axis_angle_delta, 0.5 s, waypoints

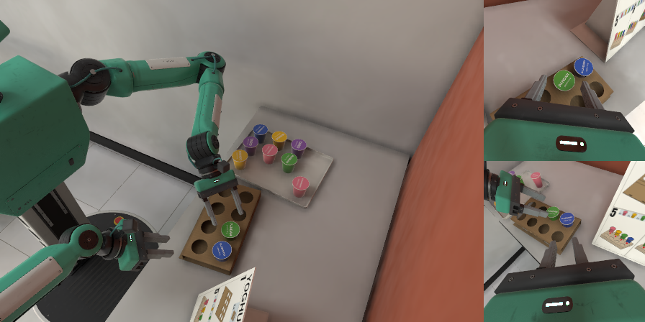R 517 40 155, 44 63 -64, 82 -58 0, 32. L 569 226 97, 64 -37 -68, -50 -87 1, 70. Base. Camera 912 -196 982, -37 53 -77, 83 56 -1

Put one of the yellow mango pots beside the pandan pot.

right position: 0.0 0.0 0.0
left position: -10.0 17.2 0.4; rotation: 0.57 0.81 -0.16 2.1
base: 0.0 0.0 0.0
